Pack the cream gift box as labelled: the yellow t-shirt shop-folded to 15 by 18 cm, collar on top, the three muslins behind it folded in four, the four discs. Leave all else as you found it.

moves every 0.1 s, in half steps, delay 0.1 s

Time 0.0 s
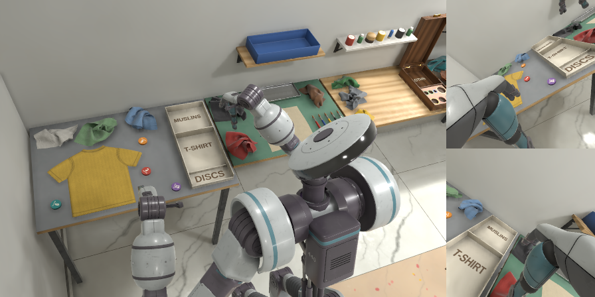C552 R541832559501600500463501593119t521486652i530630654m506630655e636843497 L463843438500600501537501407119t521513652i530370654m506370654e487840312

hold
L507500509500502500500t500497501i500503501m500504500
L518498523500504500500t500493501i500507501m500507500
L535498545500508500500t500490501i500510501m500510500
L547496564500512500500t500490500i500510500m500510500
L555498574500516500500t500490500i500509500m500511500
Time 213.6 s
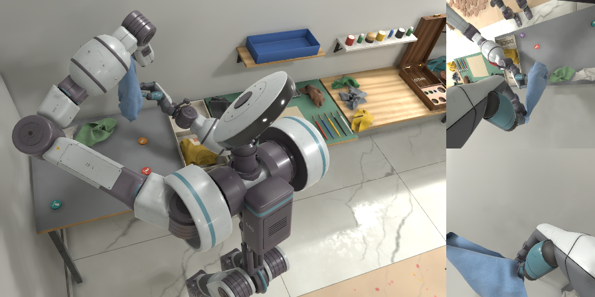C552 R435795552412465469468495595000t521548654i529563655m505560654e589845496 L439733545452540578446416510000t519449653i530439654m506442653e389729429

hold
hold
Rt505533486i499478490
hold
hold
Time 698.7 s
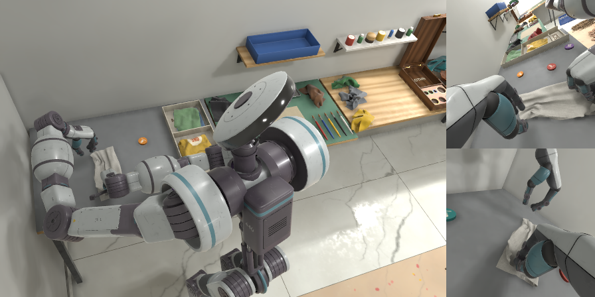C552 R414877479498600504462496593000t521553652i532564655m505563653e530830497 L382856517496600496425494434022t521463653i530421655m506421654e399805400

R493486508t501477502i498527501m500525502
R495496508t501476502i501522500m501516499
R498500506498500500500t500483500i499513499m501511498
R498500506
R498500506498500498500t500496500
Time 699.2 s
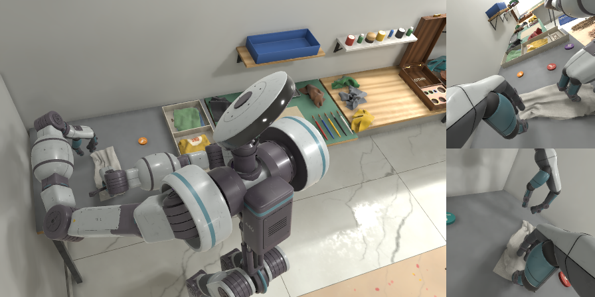C552 R413876480499600503461497592041t521527653i530589655m506588654e530830498 L382856517496600496425494434022t521463653i530421655m506421654e399805400

R498500506498500498500
R497500508
R497500508496500500500
R497500508
R498500506
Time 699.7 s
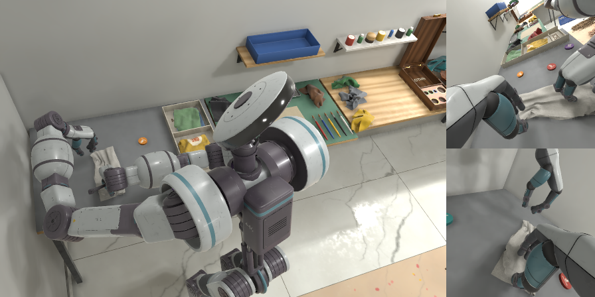C552 R412876482500600500461500592044t521525653i530590655m506590654e530829499 L382856517496600496425494434022t521463653i530421655m506421654e399805400

R498500506498500500500
R498500506
R498500506498500498500
R498500506498500498500
Re498494506
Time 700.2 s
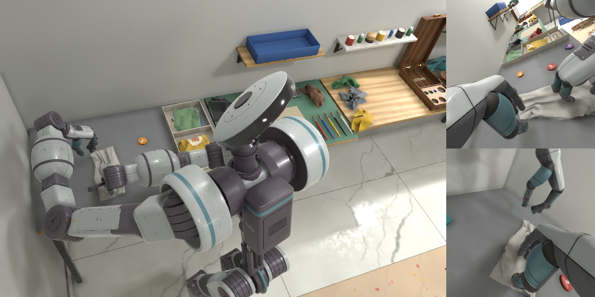C552 R412876483501600499461501592044t521525653i530590655m506590654e530829499 L382856517496600496425494434022t521463653i530421655m506421654e399805400

R498502504
R500506502
R500508500
hold
R500502500
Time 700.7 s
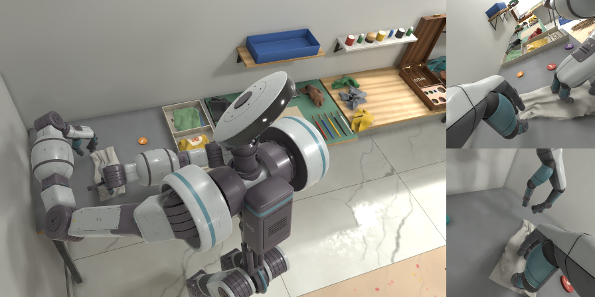C552 R411877483501600499461502592044t521525653i530590655m506590654e529828499 L382856517496600496425494434022t521463653i530421655m506421654e399805400

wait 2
R500504500
R500508500
R500512500
R500510500
hold
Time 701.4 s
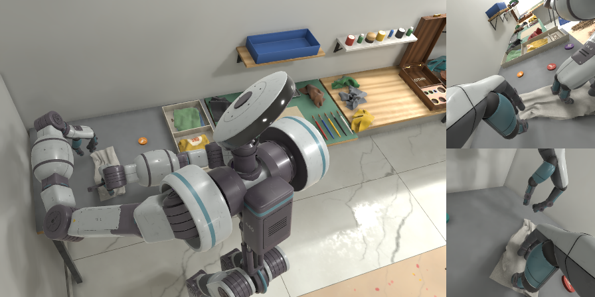C552 R411879484501600499462502592044t521525653i530589654m506590654e530829499 L382856517495600496425494434022t521463653i530421655m506421654e399805400

hold
R500506496498500500500t500503500i500499500m500499500
R502506494t500507500i500496500m500496500
R503506492
R502506494t500505500i500496500m500496500
R502506494t500504500i500496501m500496501
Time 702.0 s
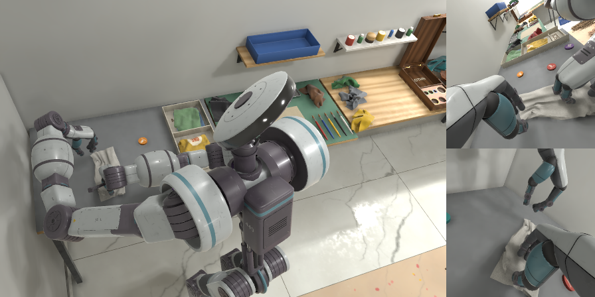C552 R412879482500600498462502592034t521532653i530586654m506586654e530829498 L382856517496600496425494434022t521463653i530421655m506421654e399805400

R504504494t500504500m500496501
R505506492t500504500i500495500m500495500
R505506492t500504500i500493500m500494500
R503506492t500504500i500493500m500494500
R503506492t500504500i500494500m500495500
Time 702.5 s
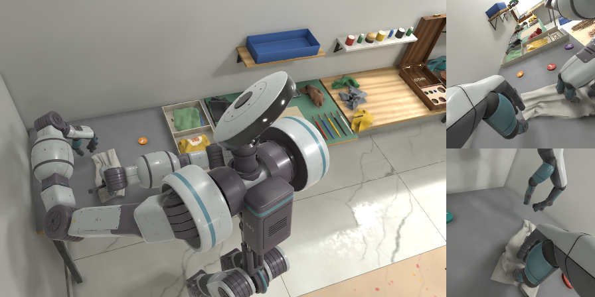C552 R412879481500600498462502592022t522537653i530580655m506579655e530830498 L382856517496600496425494434022t521463653i530421655m506421654e399805400

R503506492t500504500i500493500m500494500
R505506492t500505500i500494500m500494500
R505506492t500505500i500494500m500494500
R505506492t500505500i500493500m500494500
Rt500505500i500493500m500494500
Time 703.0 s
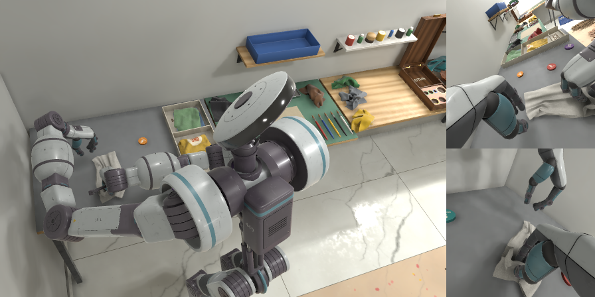C552 R413879479500600498462502592006t522544654i530570656m506569655e531830497 L382856517495600496425494434022t521463653i530421655m506421654e399805400

Rt500506500i500498499m500494500
Rt500502499m500494499
Rt501510497i500490497m500497498
Rt502520493i499483495m500495497
R500506498t503531488i499477491m501492495
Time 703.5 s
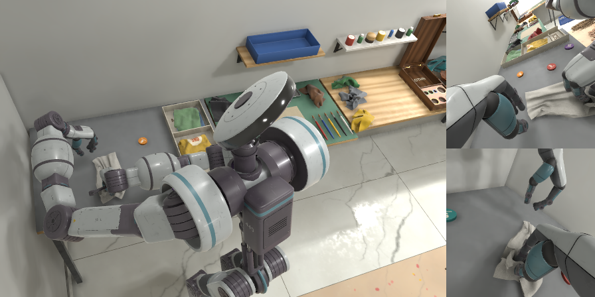C552 R413879479500600498462502592000t521546654i530564655m506564654e531830497 L382856517496600496425494434022t521463653i530421655m506421654e399805400

Rt504534486i499477490m501491495
Rm501491495
hold
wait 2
R500496502504500500500e497494508
R500484504508500503500
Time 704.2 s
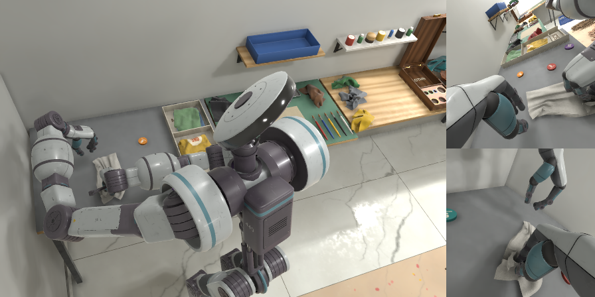C552 R413879479501600499462501592000t520546654i528564655m506563654e530830497 L382856517496600496425494434022t521463653i530421655m506421654e399805400

R499466508512500505500
R499454512516500507500
R499448516518500507500
R499450516518500507500e491480519
R499452516518500505500e490478521
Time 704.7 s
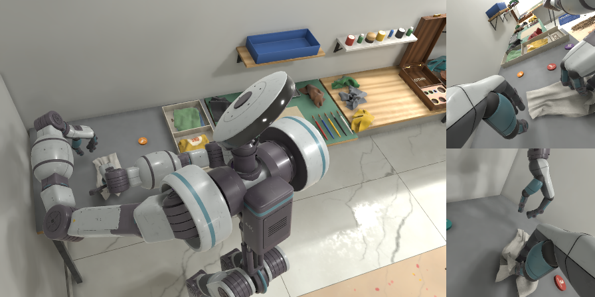C552 R413869482495599510462489592000t520546654i528564655m506563654e529827501 L382856517495600496425494434022t521463653i530421655m506421654e399805400

R497452518518500507500e490478521
R499454518518500507500
R499454520518500507500
R500454522518500507500
R500456522518500505500
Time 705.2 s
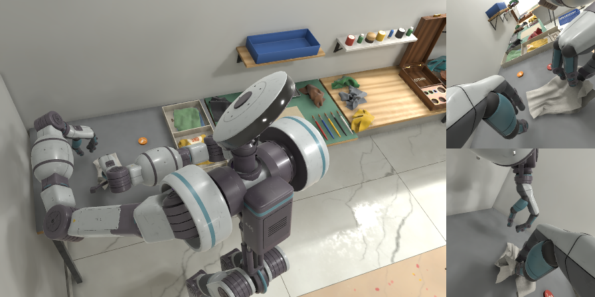C552 R412856488488596526463471588000t520546654i528564655m506563654e528822506 L382856517496600496425494434022t521463653i530421655m506421654e399805400

R501464520516500505500e495480520
R499474516512500505500e495482516
R499488508
R500494504
hold
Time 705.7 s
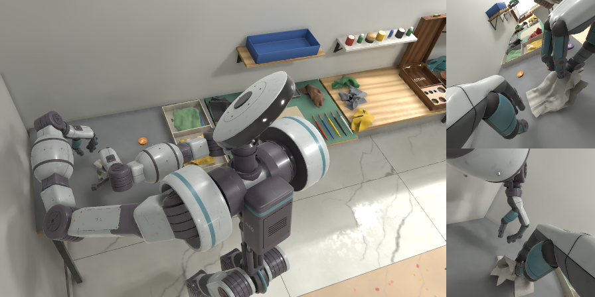C552 R412850492485593534464463586000t520546654i528564655m506563654e528819509 L382856517496600496425494434022t521463653i530421655m506421654e399805400

hold
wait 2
R498486506504500500500
R495468516508500503500
R494446526512498505500
R496436534514498507500e496468532
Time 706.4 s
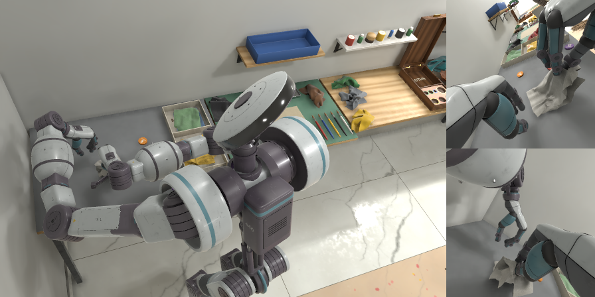C552 R411842496483590539464457583000t520546654i528564655m506563654e527817512 L382856517496600496425494434022t521463653i530421655m506421654e399805400

R497432538516498507500e497462538
R499434538518498507500e499462536
R503440536518498507500e506468532
R505446536518498507500e510470533
R507452535516498507500e512474531
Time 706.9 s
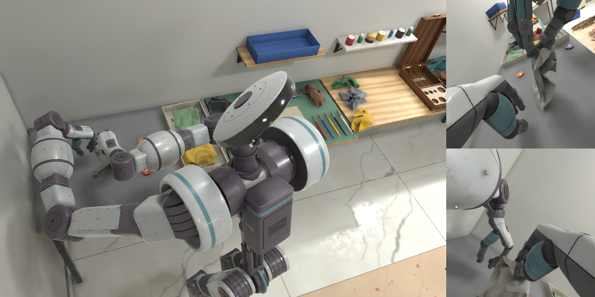C552 R411828505477583550466445576000t520546654i528564655m506563653e528808520 L382856517496600496425494434022t521463653i530421655m506421654e399805400

R509460535514498505500e514476531
R515464537e520478530
R523468540e526482530
R533468543e536484533
R543472543e544488533
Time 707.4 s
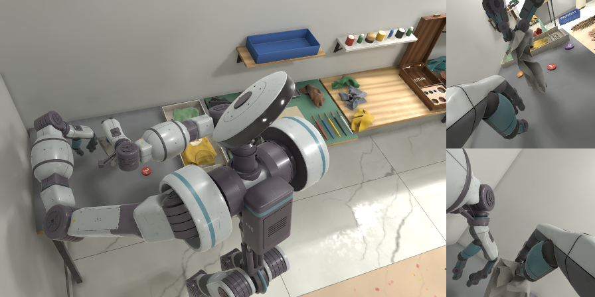C552 R417818515475580555467440572000t520546654i528564655m506563653e533803528 L382856517496600496425494434022t521463653i530421655m506421654e399805400

R551474546500502500500e552486536
R557474548e558484536
R563478549498502500500e563486537
R565480549e569488537
R567482549498502498500e572488533
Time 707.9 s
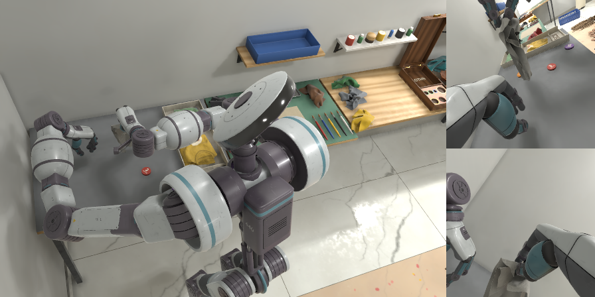C552 R432812527475580554467440573000t520546654i528564655m506563653e549800538 L382856517496600496425494434022t521463653i530421655m506421654e399805400

R564486551e574488529
R563490549e574488527
R561496547498502500500e572488523
R559498546496502498500e569490521
R557496546494504498500e567488517
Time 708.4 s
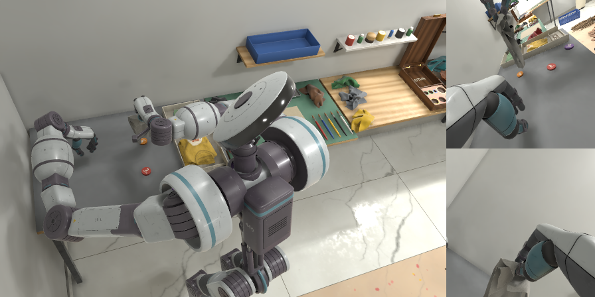C552 R446810538477581553468442575000t520546654i528564655m506563653e567797544 L382856517496600496425494434022t521463653i530421655m506421654e399805400

R555502544492504497500e565490515
R555498546494504498500e563486513
R557500546494504496500e565486511
R557500544494504498500e566486509
R557500544492506497500e566484507
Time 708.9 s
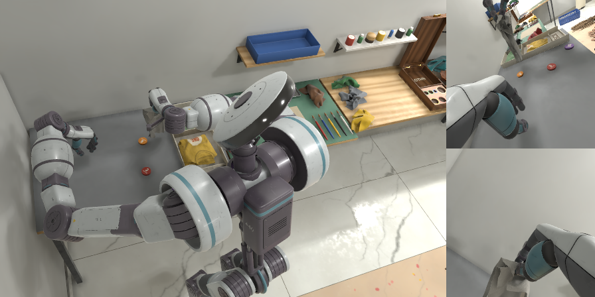C552 R460810549480585549469447579000t520546654i528564655m506563653e584793547 L382856517496600496425494434022t521463653i530421655m506421654e399805400

R557502544492506497500e566484507
R557500546494504498500e568482505
R559500546494504498500e570482503
R559500544494504498500e568478501
R559498544494504498500e566476499
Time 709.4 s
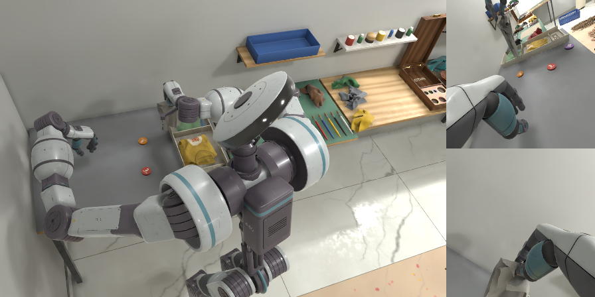C552 R476810561484588544471453583000t520546654i528564655m506563653e601789548 L382856517496600496425494434022t521463653i530421655m506421654e399805400

R559502544494504498500e566478499
R559502544492504497500e566476497 Le496496498
R561502545492504497500e567476495
R559500542494504498500e565474493
R550504536494504498500e553480492
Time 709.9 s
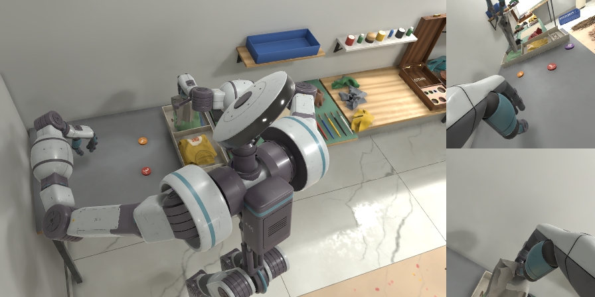C552 R490811571487591540473458587000t520546654i528564655m506563653e617783547 L382856517495600496425494434022t521463653i530421655m506421654e398804400

R536502525e537484493
R519500513
hold
hold
hold
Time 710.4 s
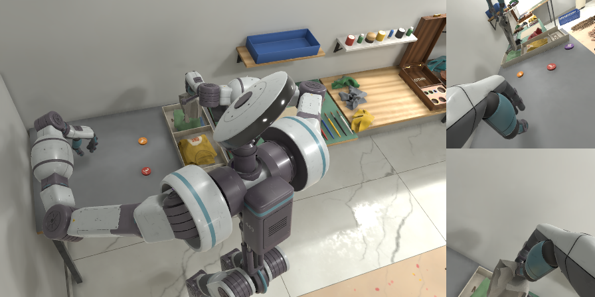C552 R495811574488591539474459588000t520546654i528564655m506563653e623781546 L382856517496600496425494434022t521463653i530421655m506421654e398804400

hold
hold
hold
hold
hold
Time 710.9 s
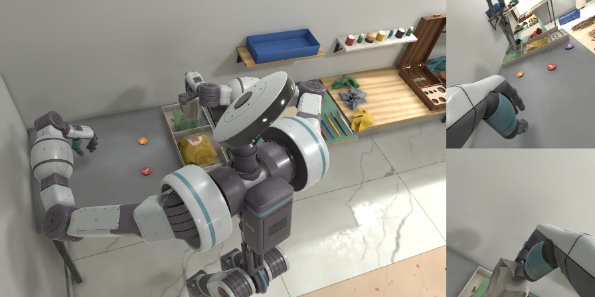C552 R495811574488591539474459588000t520546654i528564655m506563653e623781546 L382856517496600496425494434022t521463653i530421655m506421654e398804400

hold
hold
hold
hold
hold
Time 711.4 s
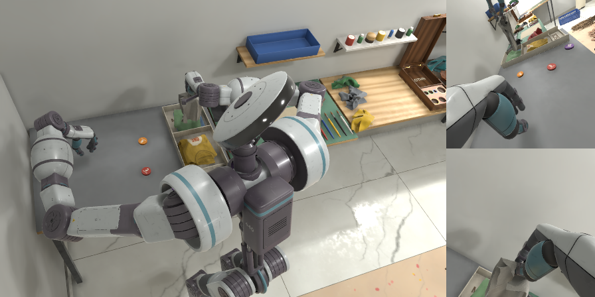C552 R495811574488591539474459588000t520546654i528564655m506563653e623781546 L382856517496600496425494434022t521463653i530421655m506421654e398804400

hold
hold
hold
R502508500498500500500
R506516498494500498500
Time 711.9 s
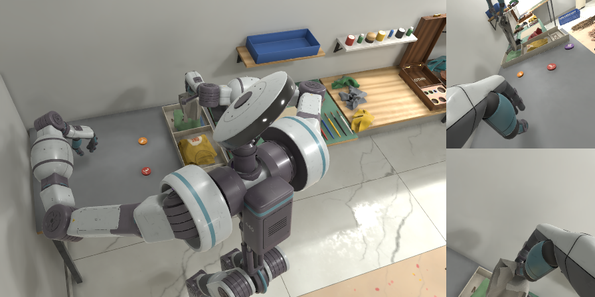C552 R495812574488592538474460588000t520546654i528564655m506563653e623781546 L382856517496600496425494434022t521463653i530421655m506421654e398804400

R510528499492500497500
R512532501490500497500
R510536503488500497500
R506532504488500497500
R501528508492500497500
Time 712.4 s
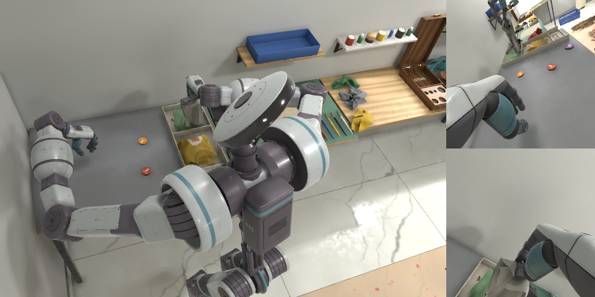C552 R497820574491595530473469591000t520546654i528564655m506563653e625782545 L382856517496600496425494434022t521463653i530421655m506421654e398804400

R499526514494500498500e498498500
R494524524e496498504
R490522531496500500500e492500503
R490526533
R488520531498500500500
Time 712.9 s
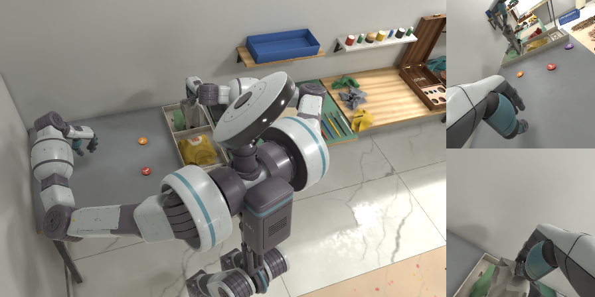C552 R496826580492596527473472592000t520546654i528564655m506563653e623783545 L382856517496600496425494434022t521463653i530421655m506421654e398804400

R490524527
R490524527
R492524527
R492524527
R492524527
